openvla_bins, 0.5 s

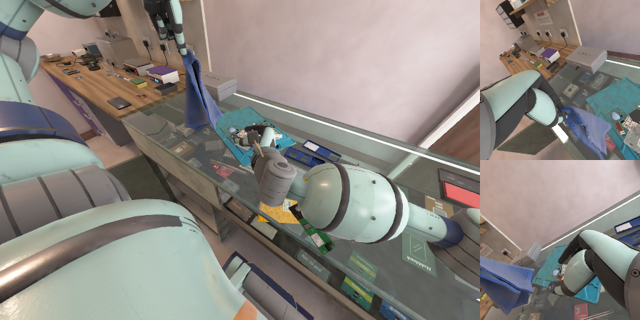R 6 -77 457, -66 -27 71, 72 -50 48, 24, tips 15 20 124, 15 75 126, 7 43 74, -10 40 66. L -144 -271 396, 13 64 76, 48 63 -61, 0, tips 16 -39 124, 16 -56 124, 6 -45 63, -10 -44 55. Camera 416, -1 -69 -72

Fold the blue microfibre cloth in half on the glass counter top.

128 128 128 128 128 128 64 128 128 128 128 128 128 128 128 128 128 128 128 128 128 128 128 128 128 0 128 128 128 128 128 128 128 128 128 128 128 128
